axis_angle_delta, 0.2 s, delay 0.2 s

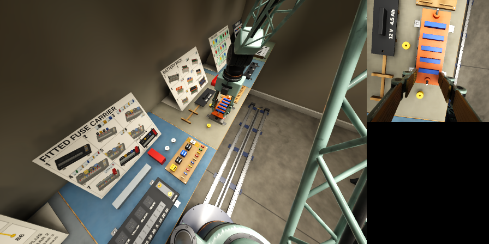R 603 358 938, 0 0 -100, 0 -100 0, 64. Base. Camera 41 252 1513, 50 34 -80, 57 -82 0

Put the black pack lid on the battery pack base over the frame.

position: 1.9 2.2 1.8; rotation: 0.88 0.48 -0.05 0.1
base: 0.0 0.0 0.0
